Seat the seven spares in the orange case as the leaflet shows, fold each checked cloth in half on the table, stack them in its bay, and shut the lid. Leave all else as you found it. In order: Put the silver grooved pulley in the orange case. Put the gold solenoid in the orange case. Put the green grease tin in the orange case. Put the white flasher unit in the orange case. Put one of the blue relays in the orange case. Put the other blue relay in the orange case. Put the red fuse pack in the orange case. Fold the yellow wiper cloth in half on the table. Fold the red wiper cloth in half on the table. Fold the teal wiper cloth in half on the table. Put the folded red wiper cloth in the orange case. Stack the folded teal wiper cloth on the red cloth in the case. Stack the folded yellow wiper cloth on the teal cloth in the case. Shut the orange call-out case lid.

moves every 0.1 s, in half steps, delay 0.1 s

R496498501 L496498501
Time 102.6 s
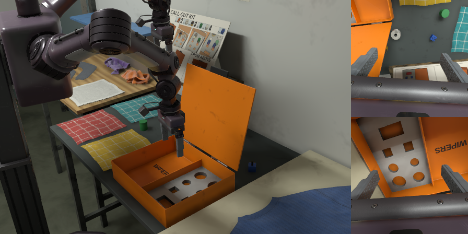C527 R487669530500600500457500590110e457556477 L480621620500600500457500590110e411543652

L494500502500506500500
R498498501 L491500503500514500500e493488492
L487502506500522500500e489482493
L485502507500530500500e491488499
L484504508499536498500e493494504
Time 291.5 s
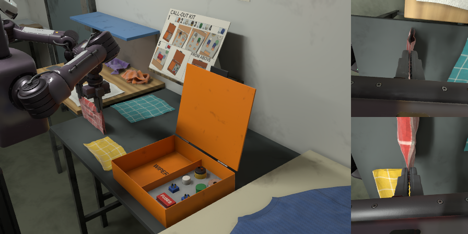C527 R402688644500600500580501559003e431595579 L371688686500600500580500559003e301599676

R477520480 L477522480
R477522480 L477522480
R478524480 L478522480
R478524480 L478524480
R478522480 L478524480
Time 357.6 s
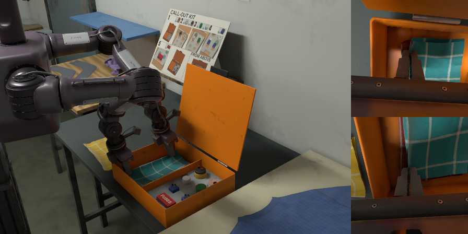C527 R443710553517598512560500420007e471600499 L483710583522596516560500420002e428599616

hold
hold
hold
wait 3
R499488498 L497490499
R497476499 L497478499
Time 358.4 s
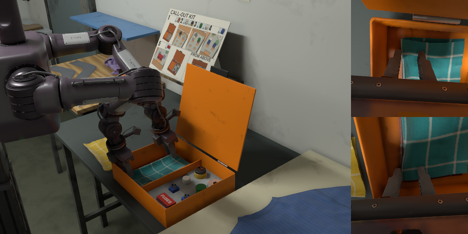C527 R443710553517598512559500420028e471600499 L483710583522596516560500420028e428599616

R496464499499498503500 L496464499499500503500
R495456497 L494456500496500506500
R498450494497496503500 L494450502494498506500
R498448494494494506500 L493446504494494508500
R497446497494492506500 L488446508494492508500
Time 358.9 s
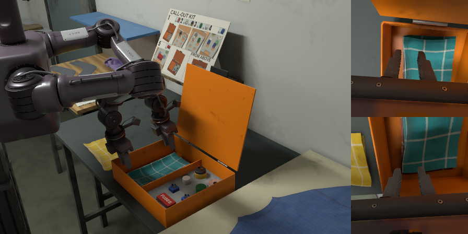C527 R443699553514598511561500421028e472594496 L482699584518598513561500421028e426593619

R495450497494490506500 L483450512492488509500
R490460501494484506500 L470460525494482506500
R485470507496478506506e495474504 L459470535494478506506
R483482512497472503500 L447480543494474506500e467488545
R478490516497468503500 L437490551496470506500
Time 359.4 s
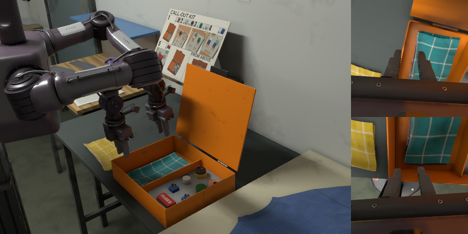C527 R441688553507600507573500431028e472586494 L475688590509599509573500431028e421587628

R477494518497468503500 L431494553495466504500
R479496520496468501500 L429496551495466504500
R480496522496466501500 L428496549497466503500
R480496523496466501500 L427496548497466503500
R480496522496466501500 L424496544494466502500
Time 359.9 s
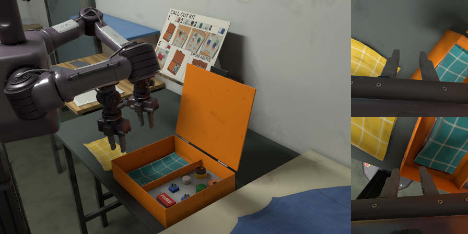C527 R435687559503600505591500458034e470584500 L457687605503600507591500458034e407586643

R479498520498466501500 L422500539494466502500e432504542
R479502518498466501500 L420504531496466501500e432500535
R477506514498466501500 L417506523498466501500e430508532
R474510511498466501500 L413508518498466501500
R472512511498466501500 L412510515498468501500
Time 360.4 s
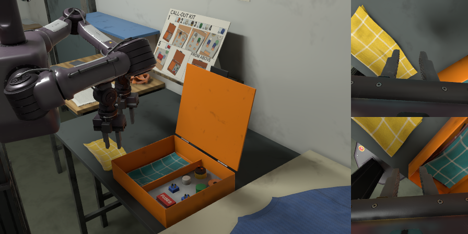C527 R430688565500600503599500489034e467583509 L435688615501600503599499489034e386588656

R470514512498466501500 L411512511498466501500
R470514512498468501500 L412514508498466501500
R471514514499468498500 L414514508498466501500
R473514515499466498500 L417516505498468501500
R475520515498470501500 L424520500498470501500
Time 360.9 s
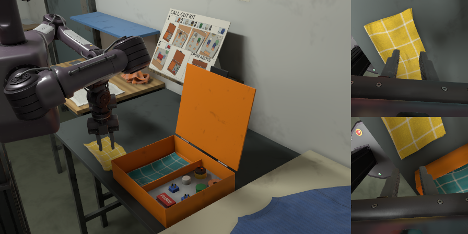C527 R422692569500600501598500521034e462584518 L411692619500600501598499521034e362594661

R479526513498472501500 L434526497498472501500
R486534509500476500500 L445534493501476502500
R493540504502478499500 L457540491500480500500
R497544503502480499500e492532515 L465544489500482500500
R495544504500484500500e499546509 L469544489500482500500
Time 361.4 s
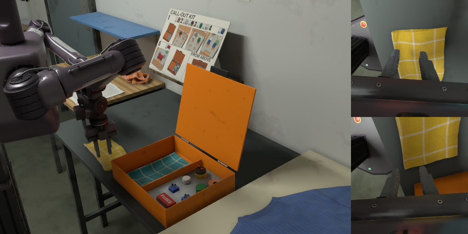C527 R418701572500600500590500545034e458588526 L396701618500600500590500544034e346599660

R496536501500488500500e502542506 L476534491500486500500e492512496
R498524501500490500500e501530504 L483522493500490500500e492512496
R497510499 L490510495e497506497
R499502498 L497502497e499500498
Le501500497
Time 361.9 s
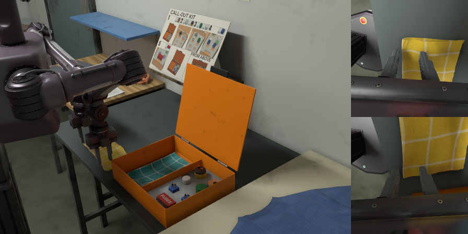C527 R418708573500600500585500552034e458597527 L391709617500600500585500552034e344601660

hold
hold
R497504497e501514497 L499504498
R497508497e506522492 L499510496
R497514497e506526492 L500514494
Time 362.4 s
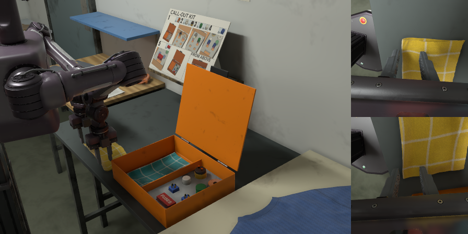C527 R418709573500600500585500552034e458598527 L391709616500600500585500552034e344601660

R499518496e503526495 L500516494
R499520496e501530496 L498520494
R497520497502500499500e501526496 L498518494502498499500
R497516497e502524493 L499514496
R499510496e501518496 L499510496
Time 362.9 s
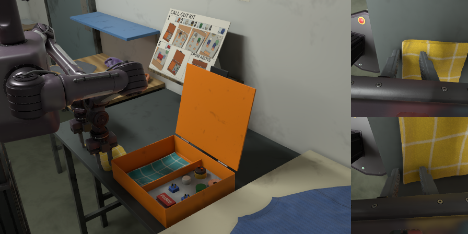C527 R417714573500600501585500552034e458605526 L391714615500600501585500553034e347603660

Re499512498
hold
hold
hold
R499500498 L499500498
R499502498
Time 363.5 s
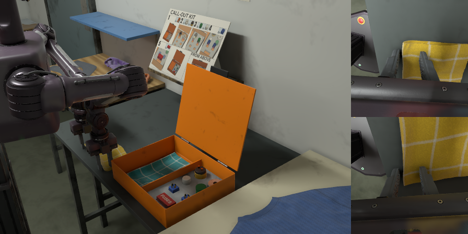C527 R417715573500600501585500552034e459608525 L391716615500600501585500553034e348604660

R497504499 L499502498
R497504499500500500466 L499502498500500500466
R502502499 L502500499
R507502502 L507500502
R510502505 L510500505
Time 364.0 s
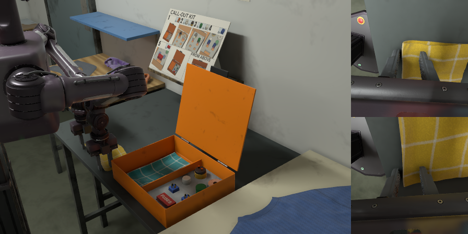C527 R417716573500600501585500552032e458608525 L391716616500600501585500553034e349604661

R508502504 L510500505
L504500501
R506506498
hold
hold
